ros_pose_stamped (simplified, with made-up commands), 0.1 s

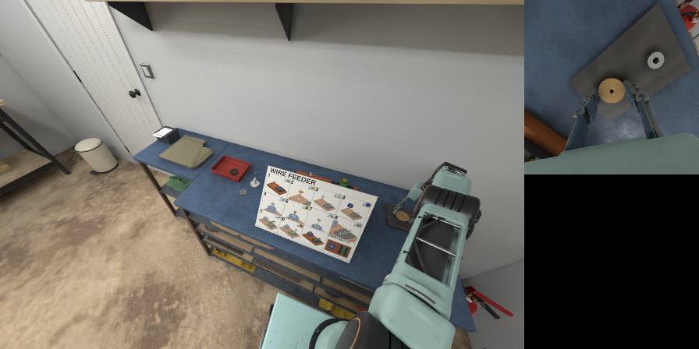R 665 -297 816, 1 -1 -100, -43 -90 0, 54. Base. Camera -5 165 1543, 65 26 -71, 37 -93 0
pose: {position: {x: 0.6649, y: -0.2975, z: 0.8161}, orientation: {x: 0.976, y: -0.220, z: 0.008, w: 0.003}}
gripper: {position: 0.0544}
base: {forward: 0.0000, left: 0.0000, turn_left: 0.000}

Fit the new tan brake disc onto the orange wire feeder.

pose: {position: {x: 0.6654, y: -0.2962, z: 0.8291}, orientation: {x: 0.975, y: -0.220, z: 0.007, w: 0.002}}
gripper: {position: 0.0447}
base: {forward: 0.0000, left: 0.0001, turn_left: 0.000}
